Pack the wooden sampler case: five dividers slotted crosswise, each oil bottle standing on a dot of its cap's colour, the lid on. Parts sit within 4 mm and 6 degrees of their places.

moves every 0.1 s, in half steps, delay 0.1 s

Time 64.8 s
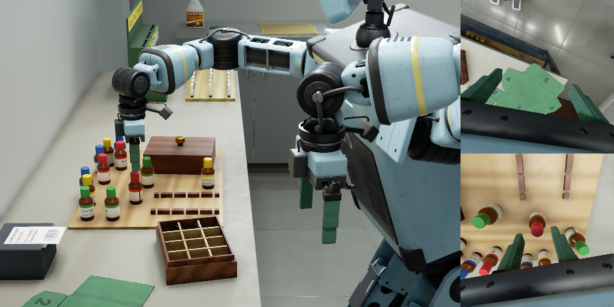C521 R443663640500600500521500402045e499597692 L537620483499600500518500402110e611551465

R497530499
R500526500
R500522500
R500512500
hold
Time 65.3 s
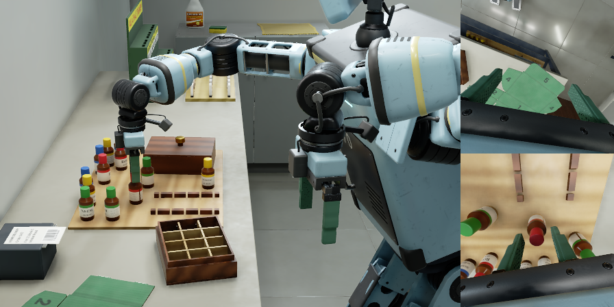C521 R442670640500600501521501402045e498601691 L537620483499600500518500402110e611551465

hold
R500500500500500500460
R500500500500500500460
R500500500500500500460
hold
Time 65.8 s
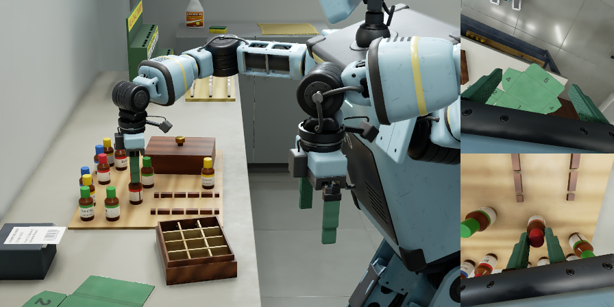C521 R442671640500600501522501402022e498601691 L537620483499600500518500402110e611551465

hold
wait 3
R500486500
R500466500
R503442497
R505426490e502462499
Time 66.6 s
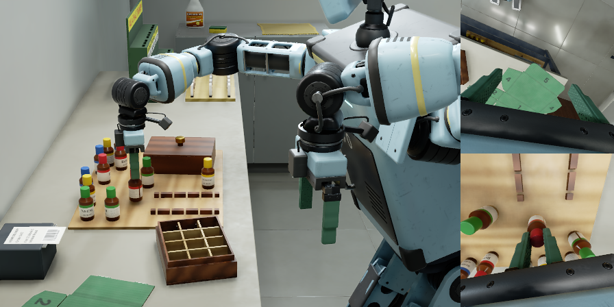C521 R442667640500600501521501402020e498600691 L537620483499600500518500402110e611551465

R514416472e496456489
R524418455e495460483
R534438435e492470475
R540458420e489474466
R545478410
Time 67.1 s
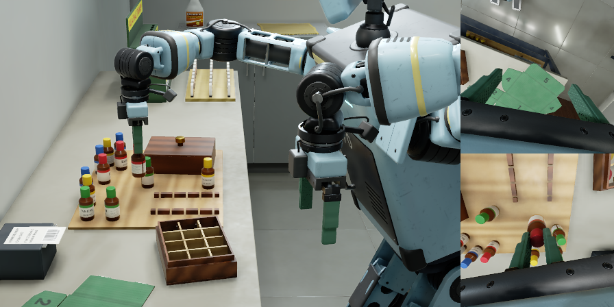C521 R447647631500600501521501402020e498590688 L537620483499600500518500402110e611551465

R547494408
R546502406
R546508406
R545514408e487498439
R544522413e489502438
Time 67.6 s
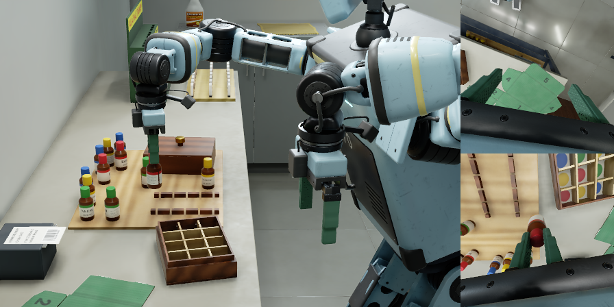C521 R460645605500600501521501402020e493588674 L537620483499600500518500402110e611551465

R537532425e491512444
R530544442497500499500e493518456
R515540466e495520476
R507532487
R501516497500500500500
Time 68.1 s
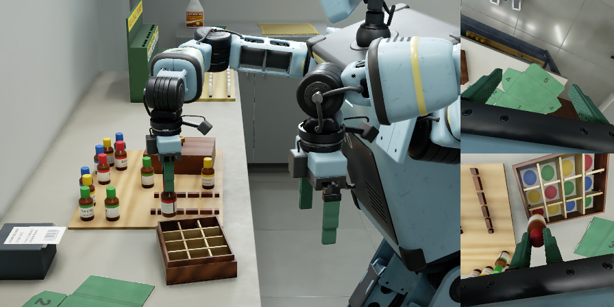C521 R469654587500600500521500402020e491591661 L537620483499600500518500402110e611551465

hold
R500500500
hold
R500502500
R500510500
R500520500
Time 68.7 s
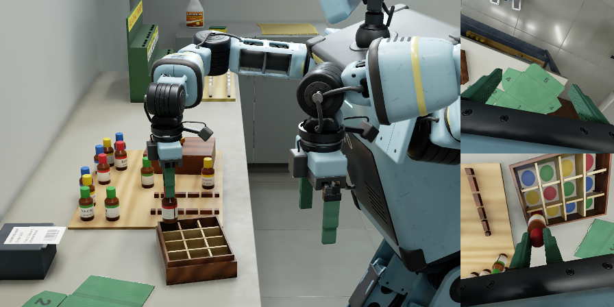C521 R469656587500600500521500402020e491593660 L537620483499600500518500402110e611552465

R498526501
R498528501
R500530500
R500530500
R500528500
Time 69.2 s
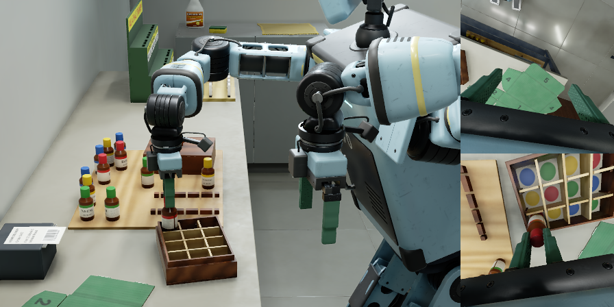C521 R469663587500600500521500402020e490597660 L537620483499600500518500402110e611552465

R500526500
R500526500
R500524500
R500514500
hold
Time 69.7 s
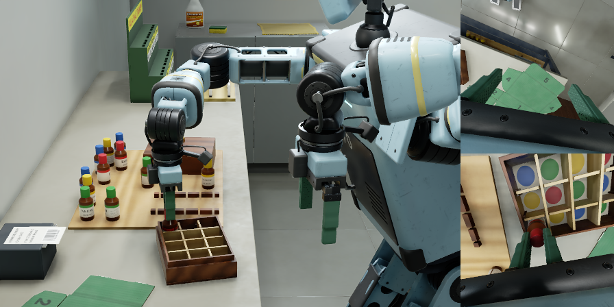C521 R469671587500600500521500402020e490601659 L537620483499600500518500402110e611552465

R500500500501500502500
hold
hold
R500500500500500500517
hold
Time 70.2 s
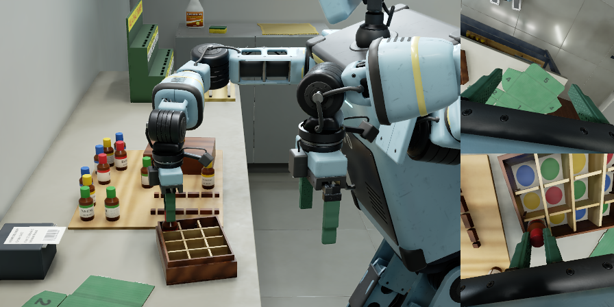C521 R469671587499600500522500402020e490601659 L537620483499600500518500402110e611552465

hold
hold
hold
hold
R500486500e501486502
R501468502500500500507e501476504
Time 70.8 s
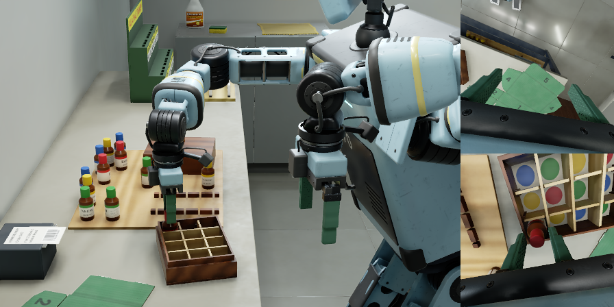C521 R469671587500600500522500402037e490601659 L537620483499600500518500402110e611552465

R498448507e503470510
R497442516e504470520
R486462548e506478546
R476488583e508496573
R470498599e514502584
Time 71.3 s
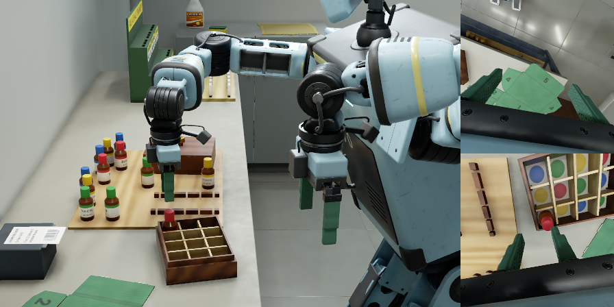C521 R467660595499600500521500402044e491594665 L537620483499600500518500402110e611551465

R471500601e519500580
R472498599e524496576
R474502598e527498573
R472502599
R471502601
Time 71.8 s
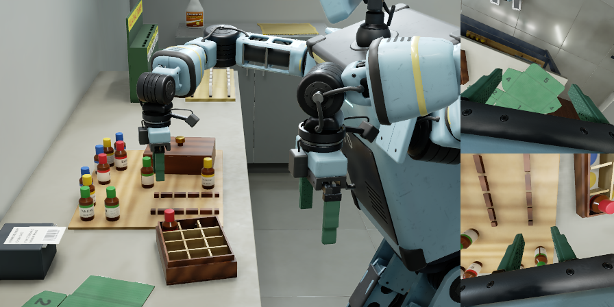C521 R459660622499600500522500402044e496594687 L537620483499600500518500402110e611551465

R471502601
R472502599502500499500
R472504599e529498545
R472504597
R475502587
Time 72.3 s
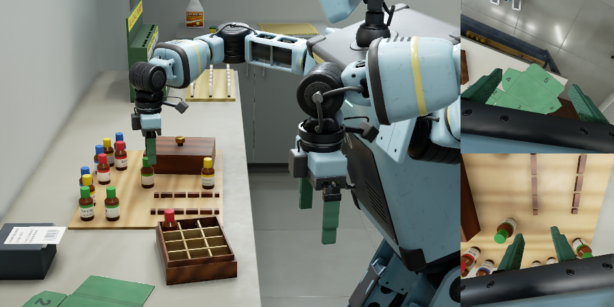C521 R451661650500600500522500402044e505595702 L537620483499600500518500402110e611551465

R480504576
R485508553
R491510530
R496508514
hold
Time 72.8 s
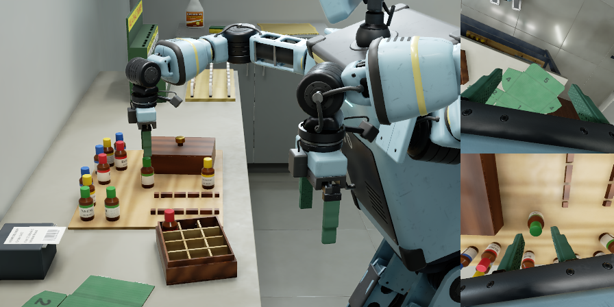C521 R447662665500600500522500402044e509597709 L537620483499600500518500402110e611551465

R500500500
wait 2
R500510500
R500522500
R500528500
R498528501
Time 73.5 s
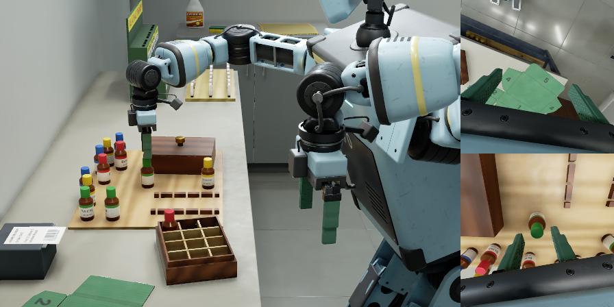C521 R447665666500600501522501402044e509598709 L537620483499600500518500402110e611551465

R498526501
R500520500
R502512499
hold
R500500500
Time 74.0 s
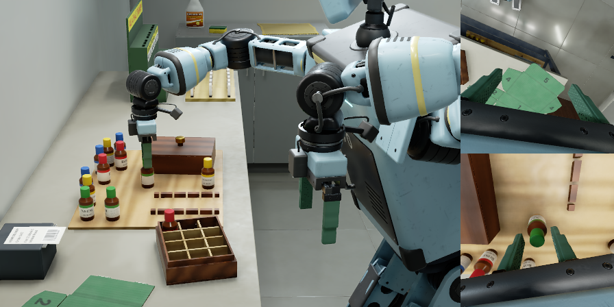C521 R447671666500600501522501402044e509601708 L537620483499600500518500402110e611551465

R500500500499500498460
R500500500499500498460
R500500500500500500464
hold
hold
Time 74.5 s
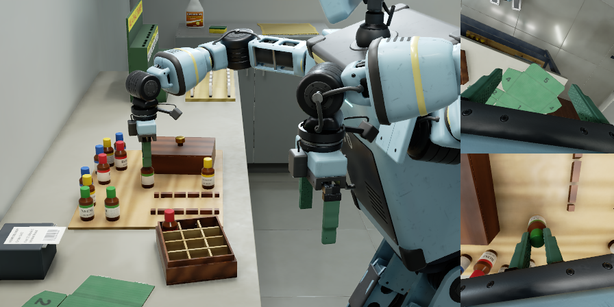C521 R447671666501600501522500402021e509601708 L537620483499600500518500402110e611551465

hold
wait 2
R500484500e500486500
R499464498
R502440493
R506426486
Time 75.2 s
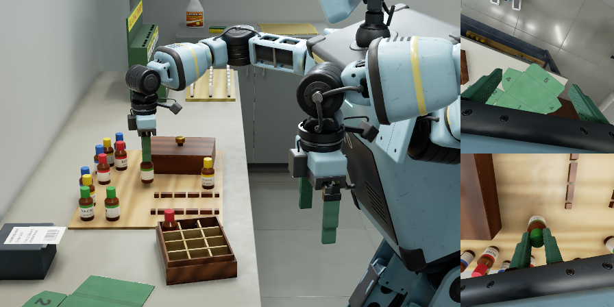C521 R447666665500600500522500402020e509598708 L537620483499600500518500402110e611551465

R510420463
R516426436
R522444418e480470469
R525462406e475472460
R526476402e471484453
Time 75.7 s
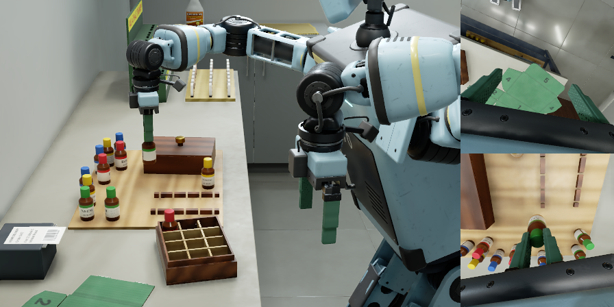C521 R451647650500600501522501402020e507591704 L537620483499600500518500402110e611551465

R527486397e469488447
R527496397e469490442
R527498397e470492436
R529498397e473490433
R529502397
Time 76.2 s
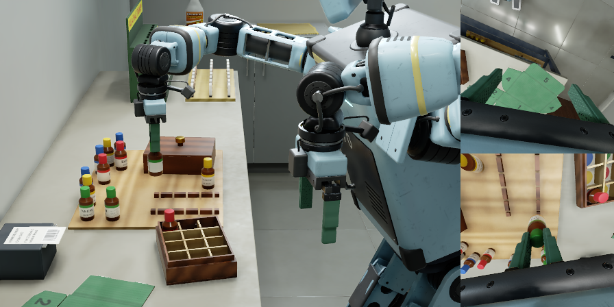C521 R458644622500600501522501402020e498587689 L537620483499600500518500402110e611551465

R527500397
R527502397
R527500397
R527500397e488496414
R527500397e493494412
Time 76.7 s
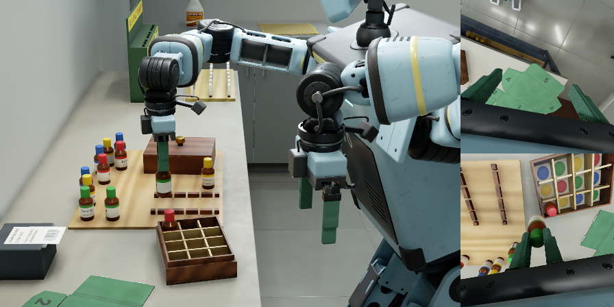C521 R466645593500600501522501402020e492587667 L537620483499600500518500402110e611551465

R527500399e499496408
R527500397e505502408
R527504399e510504405
R526506408e514506412
R522506422e516506424
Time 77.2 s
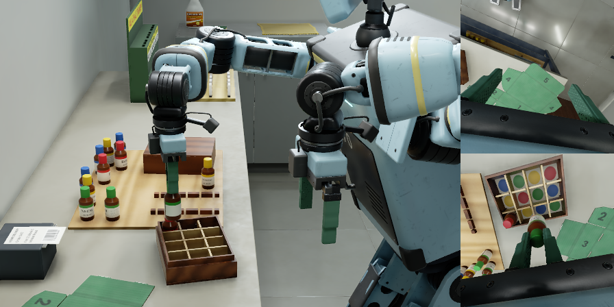C521 R473645565500600501522501402020e492586641 L537620483499600500518500402110e611551465

R514510445
R507512469
R502506487
R501502496
hold
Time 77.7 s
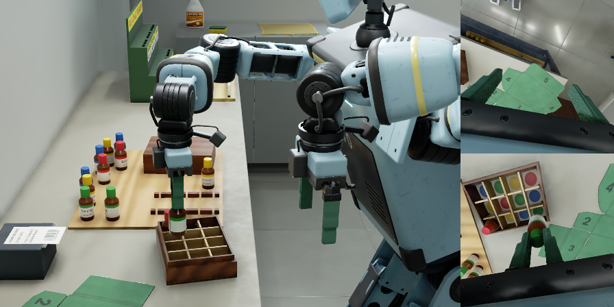C521 R476647554500600501522500402020e495588628 L537620483499600500518500402110e611551465

hold
R500516500
R499534498
R499546498
R500548500
R500544500
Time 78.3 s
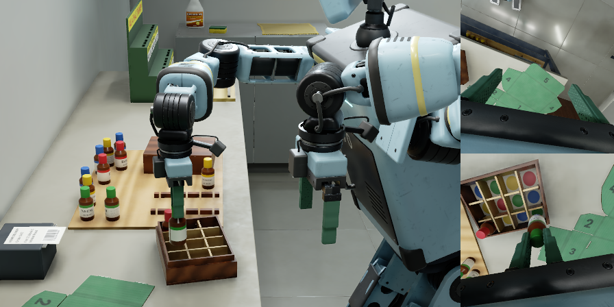C521 R476654554500600501522500402020e495592628 L537620483499600500518500402110e611551465

R500536500
R500532500e501510496
R500532500
R500532500
R500534500
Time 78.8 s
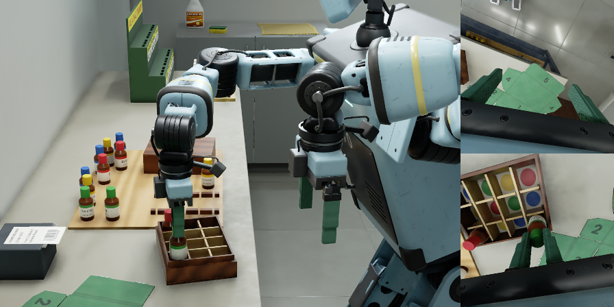C521 R476664554500600501522501402020e495597627 L537620483499600500518500402110e611551465

R500532500
R500526500
R500514500
R500504500
hold
